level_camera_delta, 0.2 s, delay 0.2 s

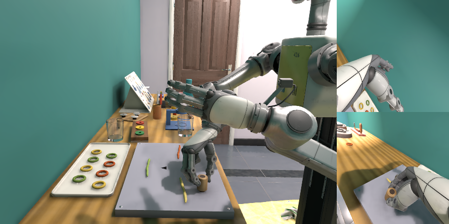R 102 360 644, 12 96 -26, -91 0 -42, 22, tips 15 32 134, 26 70 135, 7 69 135, -11 47 60. L 57 92 586, -61 -17 77, 76 13 63, 104, tips 9 10 133, 25 -112 135, 7 -113 135, -11 -113 131. Camera 417, 0 25 97, 100 -2 0

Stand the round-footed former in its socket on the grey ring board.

R500509499500500500485t499521493i498488496m499491497r500500500 L500500500500500500500
